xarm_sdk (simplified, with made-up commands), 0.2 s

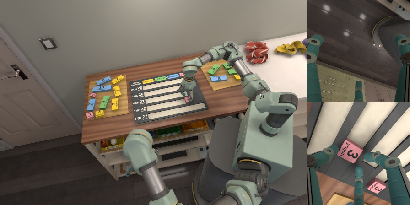R 447 -279 49, 1 2 -100, 62 -79 -1, 48, tips 0 -53 147, 18 11 146, -18 11 146. L 424 336 289, 0 0 -100, 0 -100 0, 142, tips 0 82 147, 71 -41 147, -71 -41 147. Base. Camera 236 520 1041, 32 -53 -79, -91 -40 -10
right.set_servo_cartesian([447.2, -278.9, 48.6, -179.5, -1.4, 38.2])
right.set_gripper_position(285)
right.move_thumb(0.0, -52.8, 146.6)
right.move_index(18.2, 10.9, 146.3)
right.move_middle(-18.4, 10.9, 146.3)
left.set_servo_cartesian([424.1, 335.5, 288.7, 179.9, 0.1, 0.0])
left.set_gripper_position(850)
left.move_thumb(0.0, 82.0, 146.6)
left.move_index(71.1, -41.0, 146.5)
left.move_middle(-71.1, -41.0, 146.5)
base.move(0.0, 0.0, 0.0)

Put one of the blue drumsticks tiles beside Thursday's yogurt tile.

right.set_servo_cartesian([432.8, -304.3, 62.5, -179.5, -1.3, 37.2])
right.move_thumb(0.0, -53.2, 146.4)
right.move_index(18.5, 11.4, 146.6)
right.move_middle(-19.2, 11.2, 146.3)
left.set_servo_cartesian([424.1, 335.5, 288.7, 179.9, 0.0, 0.0])
base.move(0.0, 0.1, 0.0)
